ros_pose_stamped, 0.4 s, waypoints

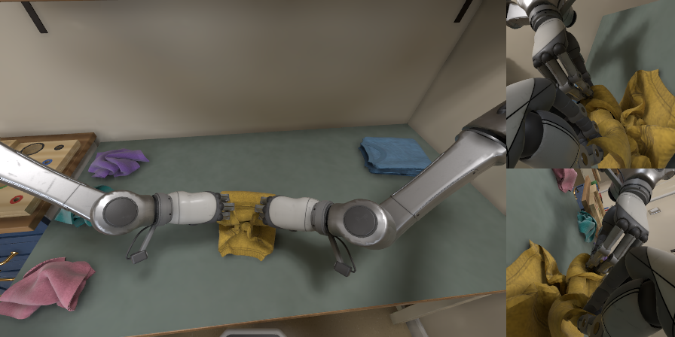R 423 -46 874, 58 18 -80, 4 97 24, 0, tips 18 48 132, 18 63 135, 6 61 135, -11 56 131. L 433 87 873, 56 -23 -80, 5 97 -24, 0, tips 19 -49 132, 25 -63 136, 7 -62 136, -12 -56 132. Base. Head 0 46. Camera 135 0 1342, 69 0 -72, 0 -100 0
right_pose: {position: {x: 0.4226, y: -0.0458, z: 0.8742}, orientation: {x: 0.054, y: 0.947, z: 0.110, w: 0.298}}
right_gripper: {position: 0.0000}
right_thumb: {thumb_x: 0.0183, thumb_y: 0.0479, thumb_z: 0.1319}
right_index: {index_x: 0.0182, index_y: 0.0630, index_z: 0.1354}
right_middle: {middle_x: 0.0058, middle_y: 0.0611, middle_z: 0.1346}
right_ring: {ring_x: -0.0113, ring_y: 0.0563, ring_z: 0.1313}
left_pose: {position: {x: 0.4333, y: 0.0867, z: 0.8731}, orientation: {x: -0.014, y: 0.948, z: -0.124, w: 0.292}}
left_gripper: {position: 0.0000}
left_thumb: {thumb_x: 0.0185, thumb_y: -0.0492, thumb_z: 0.1316}
left_index: {index_x: 0.0249, index_y: -0.0633, index_z: 0.1359}
left_middle: {middle_x: 0.0071, middle_y: -0.0619, middle_z: 0.1356}
left_ring: {ring_x: -0.0116, ring_y: -0.0558, ring_z: 0.1318}
base: {forward: 0.0000, left: 0.0000, turn_left: 0.000}
head: {pan: 0.001, tilt: 0.801}

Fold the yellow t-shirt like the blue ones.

right_pose: {position: {x: 0.4093, y: -0.0435, z: 0.8548}, orientation: {x: 0.061, y: 0.941, z: 0.113, w: 0.312}}
right_thumb: {thumb_x: 0.0214, thumb_y: 0.0775, thumb_z: 0.1156}
right_index: {index_x: 0.0213, index_y: 0.0402, index_z: 0.1255}
right_middle: {middle_x: 0.0062, middle_y: 0.0514, middle_z: 0.1293}
right_ring: {ring_x: -0.0113, ring_y: 0.0565, ring_z: 0.1313}
left_pose: {position: {x: 0.4191, y: 0.0873, z: 0.8542}, orientation: {x: -0.016, y: 0.944, z: -0.123, w: 0.307}}
left_thumb: {thumb_x: 0.0215, thumb_y: -0.0782, thumb_z: 0.1146}
left_index: {index_x: 0.0211, index_y: -0.0391, index_z: 0.1249}
left_middle: {middle_x: 0.0060, middle_y: -0.0490, middle_z: 0.1292}
base: {forward: -0.0001, left: 0.0000, turn_left: 0.000}
